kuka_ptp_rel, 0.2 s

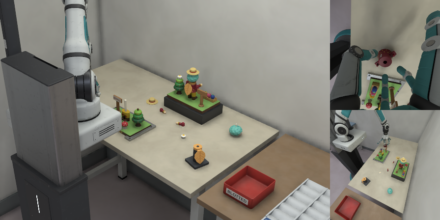R joints -49 36 114 0 30 88, 372 361 56, 0 0 -100, 78 -62 0, 65, tips 0 -40 146, 112 -37 129, 24 33 147, -24 33 146, -113 -37 129. Torso joints 710. Base. Camera -848 -1222 1176, 64 57 -51, 67 -74 2

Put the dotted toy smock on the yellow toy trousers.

PTP_REL {A1 0.15, A2 1.19, A3 -0.16, A4 0.50, A5 -1.01, A6 -0.58}
GRIP(57.7)
SET_thumb({thumb_x 0.0, thumb_y 4.6, thumb_z 0.1})
SET_middle({middle_x -2.8, middle_y -4.3, middle_z 0.1})
SET_ring({ring_x 2.8, ring_y -3.9, ring_z 0.1})
